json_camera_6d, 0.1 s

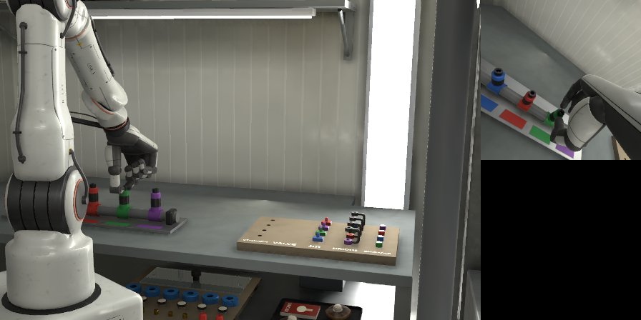R -294 84 1617, -1 98 18, 28 -18 94, 13, tips 25 42 155, 25 91 156, 9 62 105, -14 57 93, -30 55 84. Base. Camera 472, 1 -98 -19
{"arm": {"position": [-0.294, 0.084, 1.617], "rotation": [-0.961, -0.056, 0.271, 0.276, -0.176, 0.945], "gripper": 0.013, "thumb": [0.025, 0.042, 0.155], "index": [0.025, 0.091, 0.156], "middle": [0.009, 0.062, 0.105], "ring": [-0.014, 0.057, 0.093], "little": [-0.030, 0.055, 0.084]}, "base": [0.000, 0.000, 0.000]}

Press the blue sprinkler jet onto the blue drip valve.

{"arm": {"position": [-0.294, 0.082, 1.616], "rotation": [-0.961, -0.056, 0.271, 0.276, -0.176, 0.945], "gripper": 0.012, "thumb": [0.025, 0.042, 0.155], "index": [0.025, 0.091, 0.156], "middle": [0.009, 0.062, 0.106], "ring": [-0.014, 0.058, 0.093], "little": [-0.029, 0.056, 0.084]}, "base": [0.000, 0.000, 0.000]}
